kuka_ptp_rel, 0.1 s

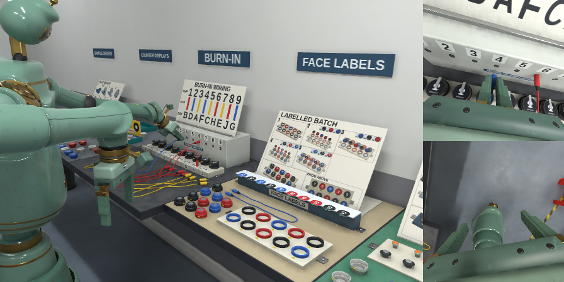R joints 60 98 -59 143 -122 98 -132, 284 -369 157, -1 0 -100, -54 -84 0, 110. L joints 61 51 -61 87 49 -72 82, 651 399 92, 67 25 -70, 35 -94 0, 11. Torso joints 304. Base. Camera 228 -1131 528, 34 90 -28, 93 -36 -1

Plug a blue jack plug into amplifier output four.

L: PTP_REL {A1 0.20, A2 -0.28, A3 0.02, A4 -0.65, A5 0.04, A6 0.27, A7 -0.46}
L: GRIP(0.0)
